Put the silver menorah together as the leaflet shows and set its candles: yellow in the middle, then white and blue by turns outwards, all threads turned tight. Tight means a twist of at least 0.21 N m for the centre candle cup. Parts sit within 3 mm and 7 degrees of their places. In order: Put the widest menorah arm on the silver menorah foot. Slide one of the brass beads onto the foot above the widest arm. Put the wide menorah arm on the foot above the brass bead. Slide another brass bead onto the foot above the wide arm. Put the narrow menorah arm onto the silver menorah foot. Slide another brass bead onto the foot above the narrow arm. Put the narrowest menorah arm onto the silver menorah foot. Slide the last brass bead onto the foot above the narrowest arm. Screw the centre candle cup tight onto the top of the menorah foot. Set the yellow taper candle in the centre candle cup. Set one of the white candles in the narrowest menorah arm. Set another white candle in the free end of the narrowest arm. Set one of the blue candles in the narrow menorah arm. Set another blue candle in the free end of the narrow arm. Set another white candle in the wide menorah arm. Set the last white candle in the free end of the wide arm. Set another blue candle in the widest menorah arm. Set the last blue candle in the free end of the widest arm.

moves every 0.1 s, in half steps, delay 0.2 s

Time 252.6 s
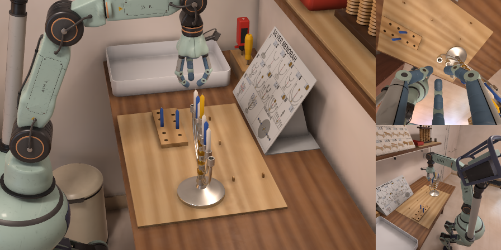C533 R502724652500600500516500401026t500479647i518511647m482510647e417673639

R480572580502520500500
R480576578502520500500
R479576576502520500500
R479576576502520500500
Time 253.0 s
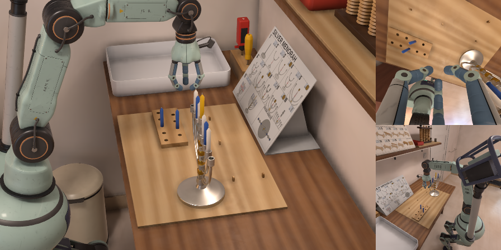C533 R497739670499600499503499400026t500479647i518511647m482510647e416672642

R481580576500522500500
R483582573500522500500
R482580567502520500500
R486572550502516500500
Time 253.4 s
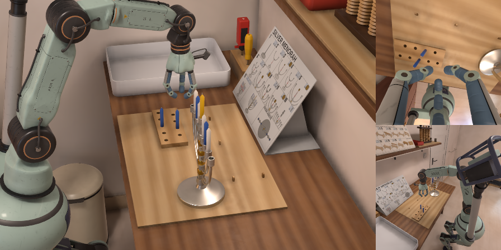C533 R493756687500600499487499401026t500479647i518511647m482510647e419674647

R493566532502512500500
R497562515
R499558504
R500550500
